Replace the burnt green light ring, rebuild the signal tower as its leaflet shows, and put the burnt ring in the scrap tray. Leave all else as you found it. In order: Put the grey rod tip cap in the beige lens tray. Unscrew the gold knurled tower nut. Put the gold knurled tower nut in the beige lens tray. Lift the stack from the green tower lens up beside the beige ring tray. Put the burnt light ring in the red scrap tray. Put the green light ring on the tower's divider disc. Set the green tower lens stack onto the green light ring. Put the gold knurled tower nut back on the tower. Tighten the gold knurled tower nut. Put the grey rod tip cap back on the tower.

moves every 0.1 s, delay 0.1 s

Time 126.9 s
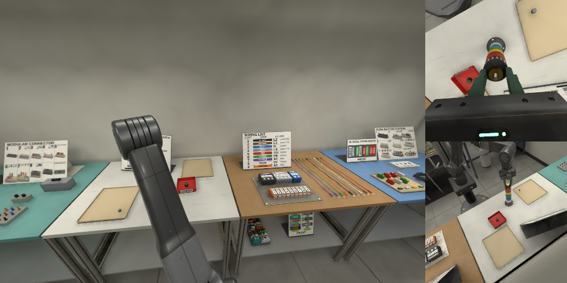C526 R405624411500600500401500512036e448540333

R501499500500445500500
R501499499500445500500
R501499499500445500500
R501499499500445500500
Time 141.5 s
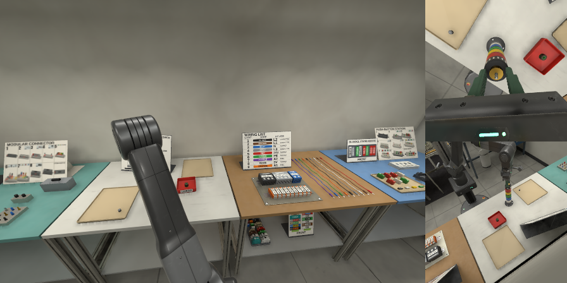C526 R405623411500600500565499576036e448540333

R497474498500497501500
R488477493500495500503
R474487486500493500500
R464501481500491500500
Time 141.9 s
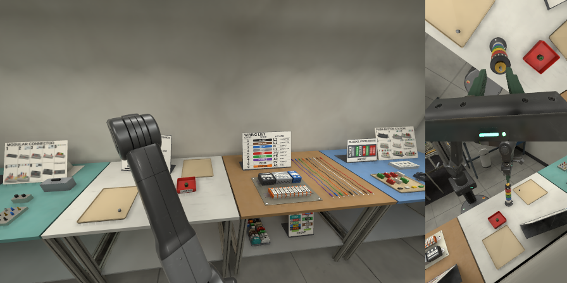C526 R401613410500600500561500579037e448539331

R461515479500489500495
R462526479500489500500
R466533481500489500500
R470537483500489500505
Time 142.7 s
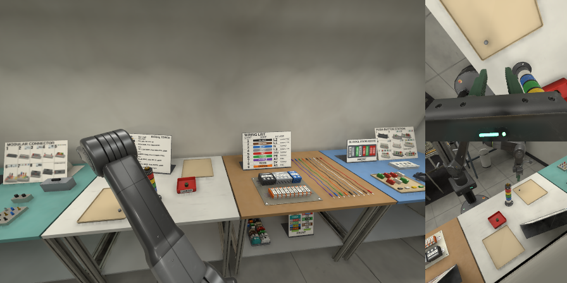C526 R373638396500600500534500594034e430549329

R483547490500488501500
R486546492500489501500
R490544494500490501500
R494537495500492501500
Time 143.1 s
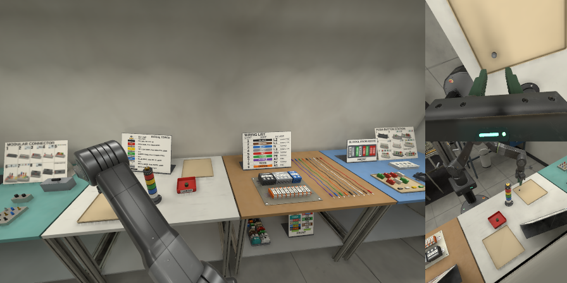C526 R364659392500600500517500599034e421558331

R498525497500495500500
R500513499
hold
R501500499
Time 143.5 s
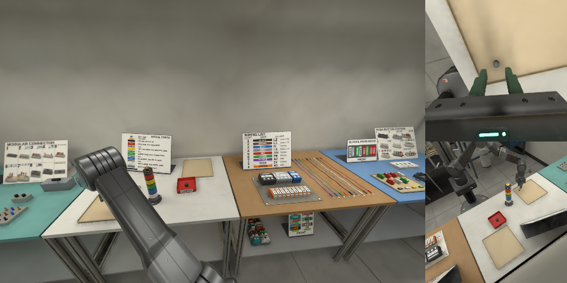C526 R362671391501600500508500600034e417564333

hold
hold
R501506499
R501514499
R501520499
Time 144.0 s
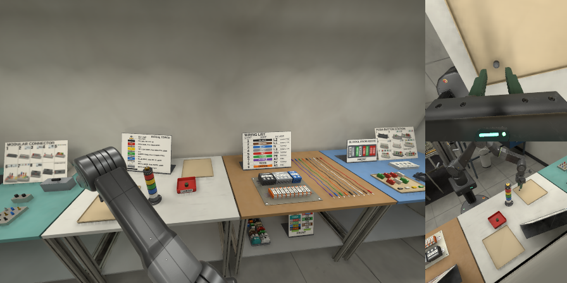C526 R362672391500600500508500600034e416565333

R501521499
R501518499
R501513500
hold
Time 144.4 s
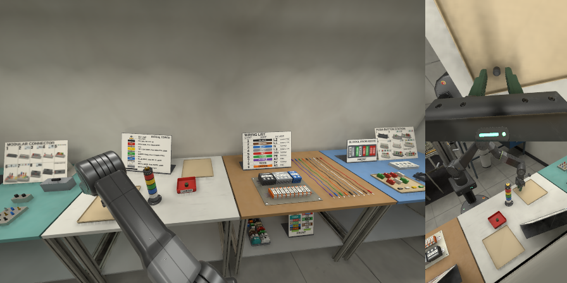C526 R362682391500600500509500600034e414570335

R501501499
R501499499501499501466
hold
R501499499500500500500
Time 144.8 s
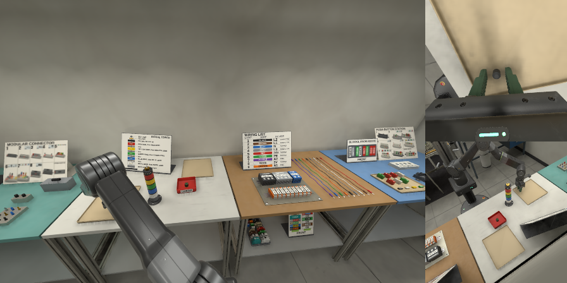C526 R362683391500600500508500600034e414570335

R501499499
hold
hold
hold
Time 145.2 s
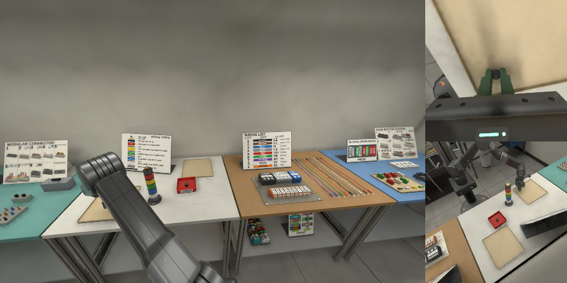C526 R362683391500600500508500600014e414570335

hold
R501491500
R501481500
R504471501
R507463502
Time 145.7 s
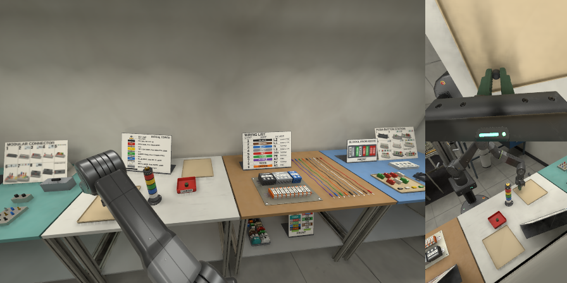C526 R363678391500600500508500600014e415568334

R513455505
R518451507
R522450509
R524451511
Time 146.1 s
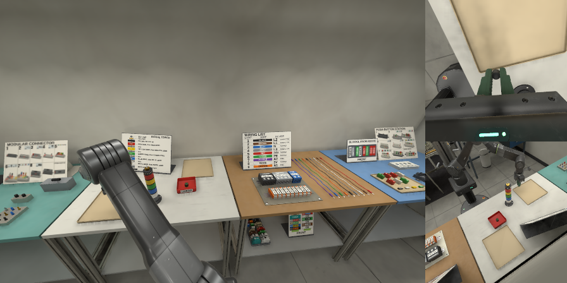C526 R369659394500600500508500600014e422558332

R526452512
R528453513
R530454513
R531456514
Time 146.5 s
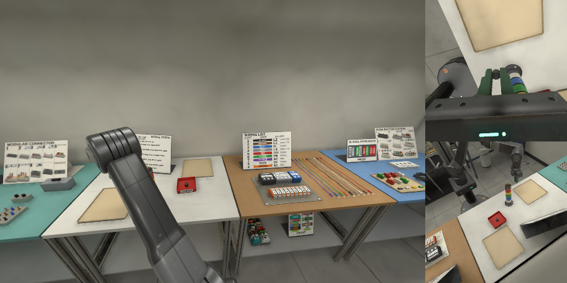C526 R380638399500600500508500600014e433548331

R533458515
R535461516
R536467517
R535476516
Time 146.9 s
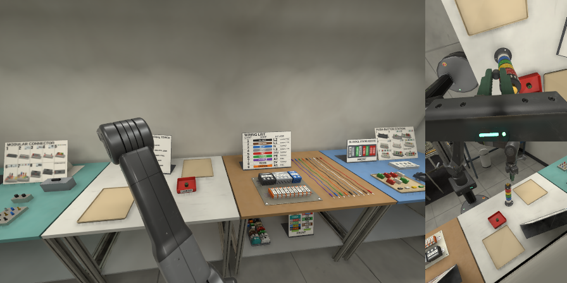C526 R394620406500600500508500600014e443541330

R529488513
R520497508
R510500503
hold
